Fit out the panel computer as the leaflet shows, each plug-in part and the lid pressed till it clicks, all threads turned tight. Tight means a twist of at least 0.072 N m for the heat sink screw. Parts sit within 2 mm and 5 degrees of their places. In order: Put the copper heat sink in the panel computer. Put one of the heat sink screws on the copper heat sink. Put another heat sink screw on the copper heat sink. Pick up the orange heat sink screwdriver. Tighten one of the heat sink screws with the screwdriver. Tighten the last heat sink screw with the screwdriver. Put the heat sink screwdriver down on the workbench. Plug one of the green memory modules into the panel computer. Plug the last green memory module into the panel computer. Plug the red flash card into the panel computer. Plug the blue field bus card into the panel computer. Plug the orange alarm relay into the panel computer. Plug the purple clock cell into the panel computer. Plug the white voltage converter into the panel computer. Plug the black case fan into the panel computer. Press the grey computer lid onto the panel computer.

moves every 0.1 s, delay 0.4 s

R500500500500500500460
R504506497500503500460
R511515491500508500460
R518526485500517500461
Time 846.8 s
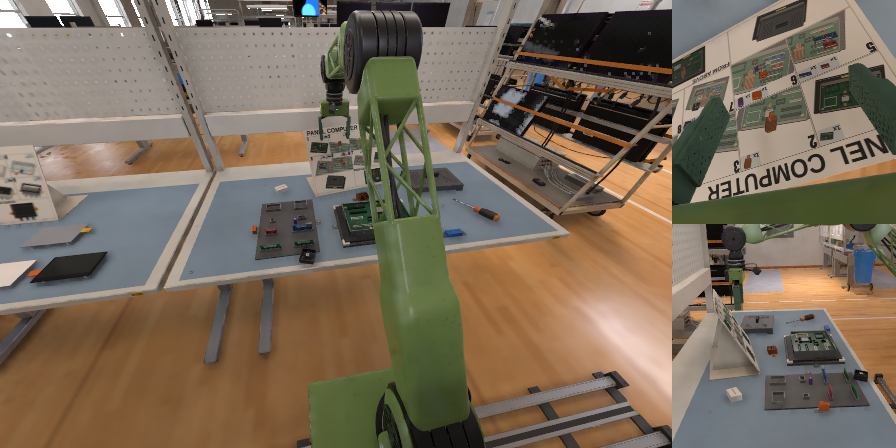C542 R495596495500600500401500484104e516513383

R524535480500526500500
R527539478500533500500
R528537477500536500500
R526536478500537500500
R525536480500538500500
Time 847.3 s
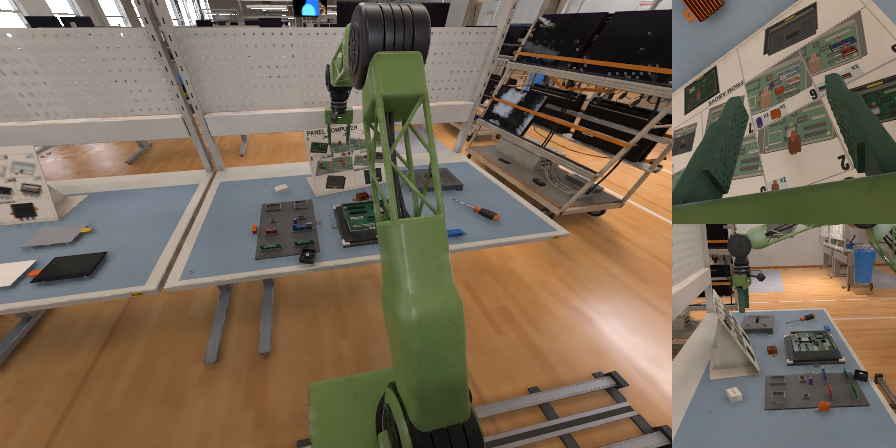C542 R501604490500600500400500503058e519511381

R526537479500538500500
R527538478500537500500
R527539478500534500500
R525538480500529500500
R519533484500520500500
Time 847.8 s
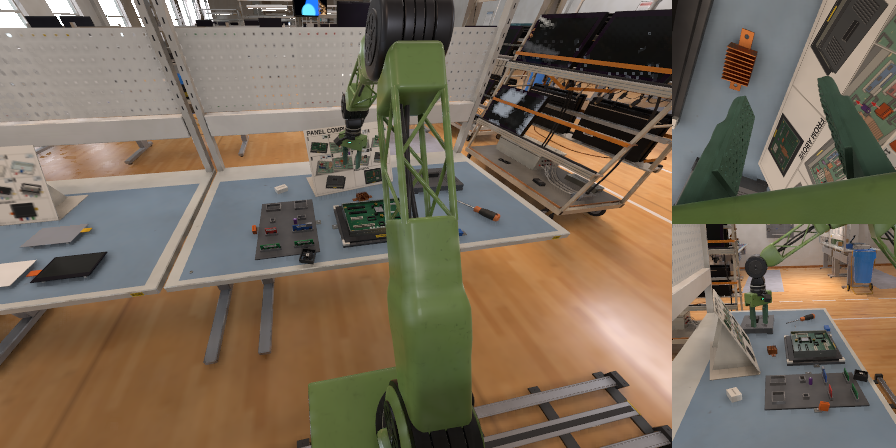C542 R515624478500600500425500566054e526507377

R511525490500511500500
R504515496
R501506499
hold
R500500500
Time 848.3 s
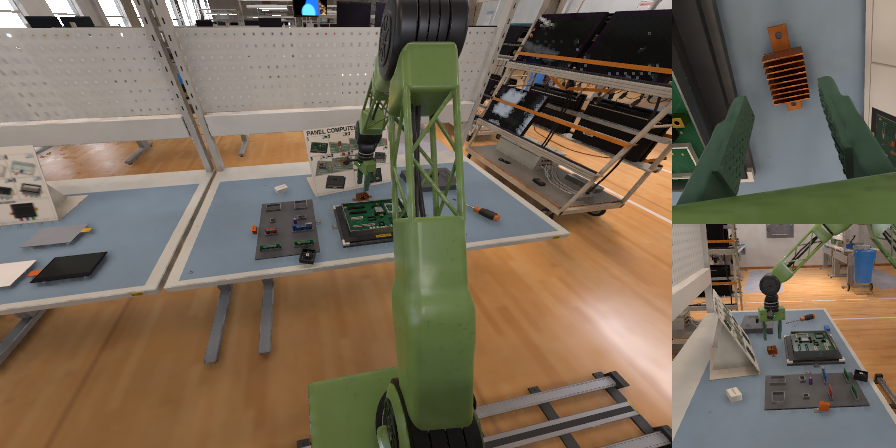C542 R527644468500600500467500594054e532507378

hold
hold
R500512504
R500524507
R500528506
R500520502
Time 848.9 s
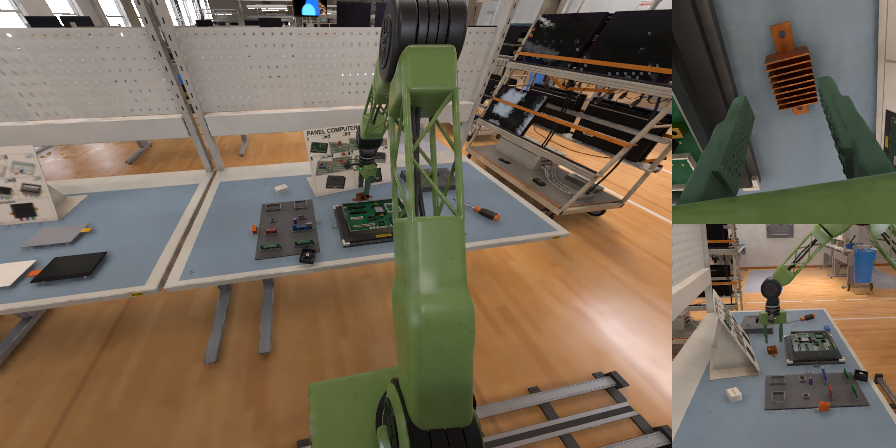C542 R528647468500600500468500595054e533508379

R500511501
hold
hold
R500500500500501500460
R500500500500501500460
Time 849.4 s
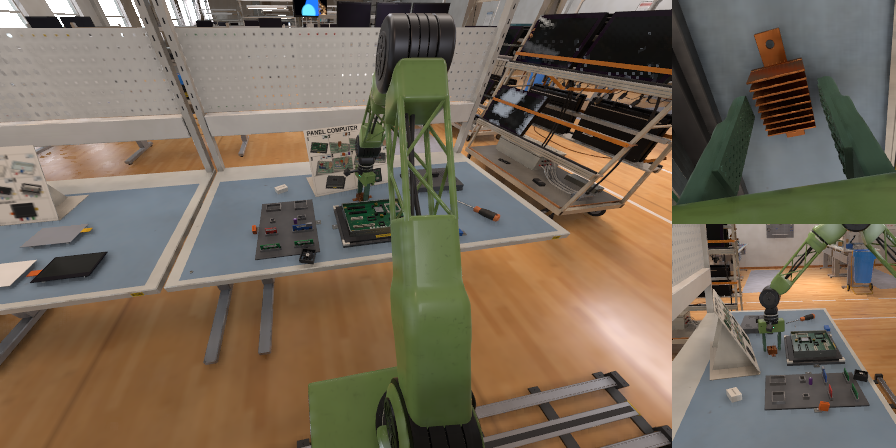C542 R528657470500600500468500595054e532514385

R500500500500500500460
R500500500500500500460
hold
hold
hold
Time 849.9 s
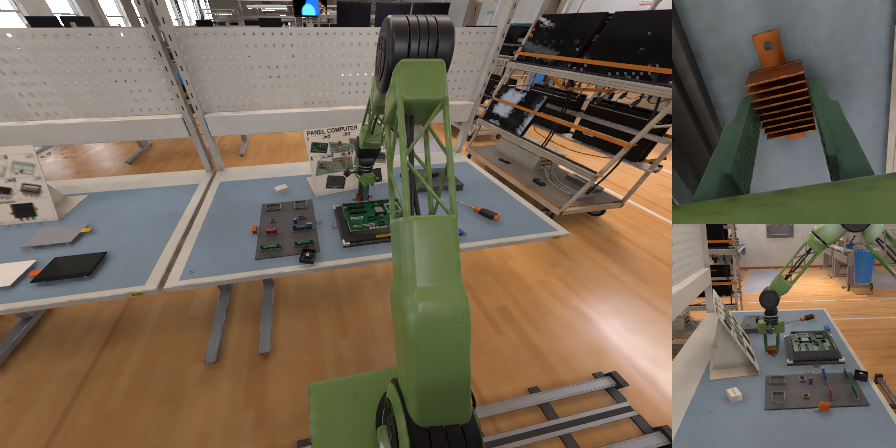C542 R528657470500600500469500595040e532514386

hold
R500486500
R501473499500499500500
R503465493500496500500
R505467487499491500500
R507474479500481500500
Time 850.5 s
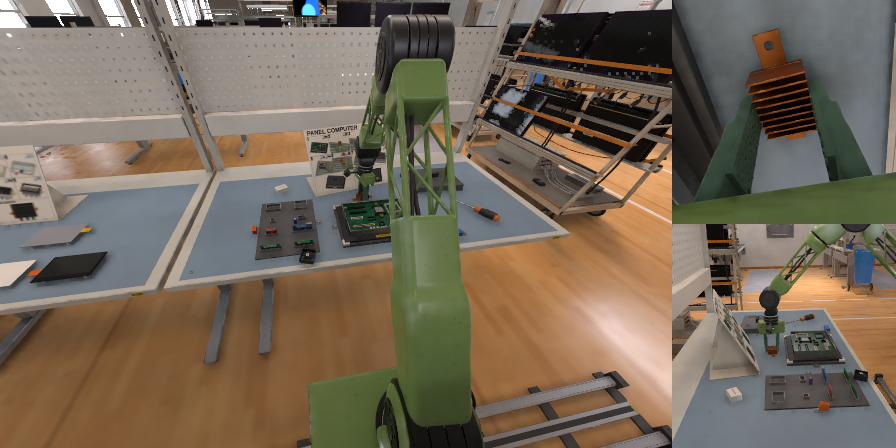C542 R528657470500600500469500595039e532514386

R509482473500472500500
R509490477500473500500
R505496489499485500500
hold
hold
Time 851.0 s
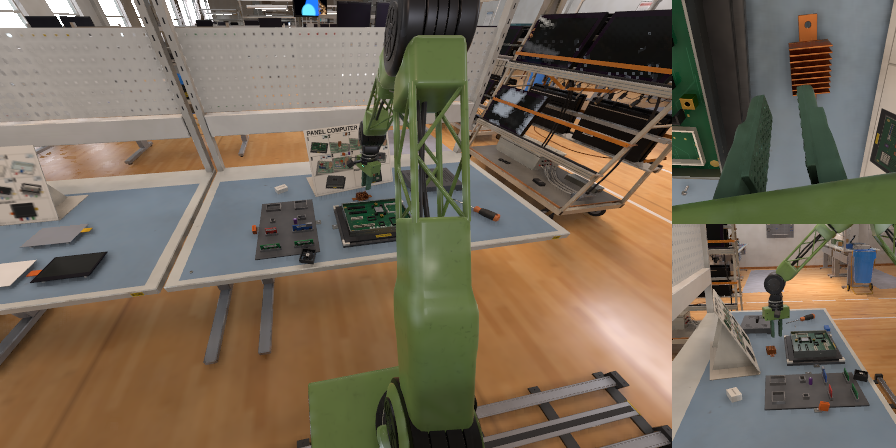C542 R530641463500600501450499586016e534505375

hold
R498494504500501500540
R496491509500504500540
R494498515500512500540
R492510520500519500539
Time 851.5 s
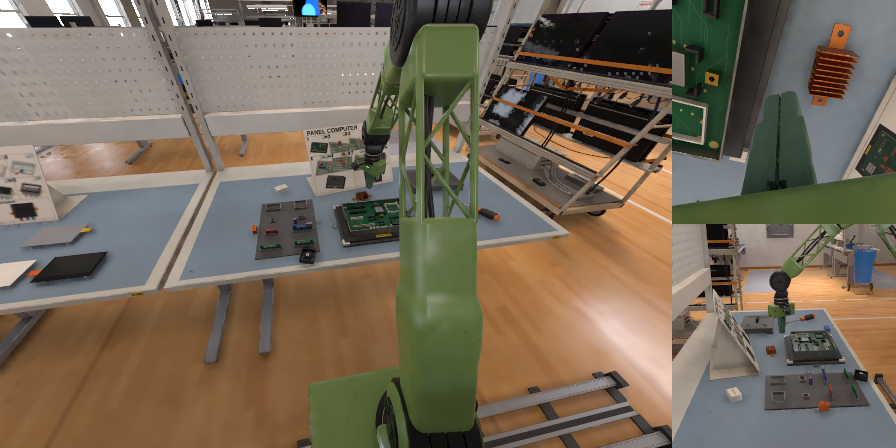C542 R532639458500600500434500575000e535501371

R492517522500523500500
R492517520501523500500
R495518514501516500500
R497516507500507500500
R499509502500502500500
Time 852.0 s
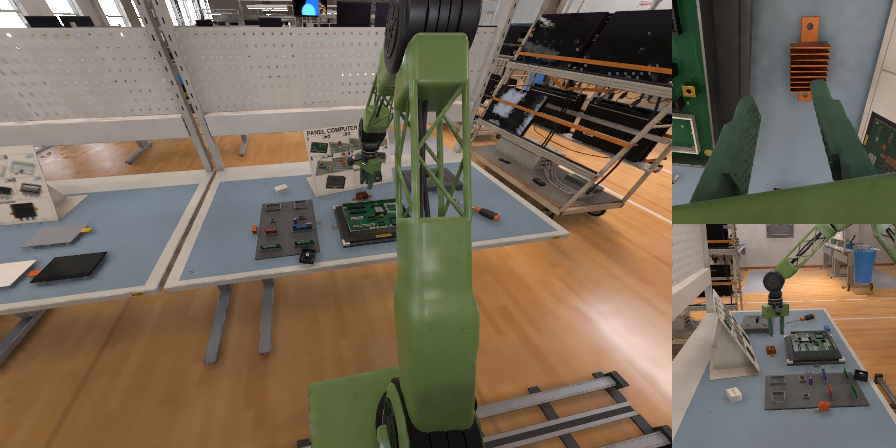C542 R529640465500600499451500587050e534504374

R499503501
hold
R500500500
R500502500
R501512500
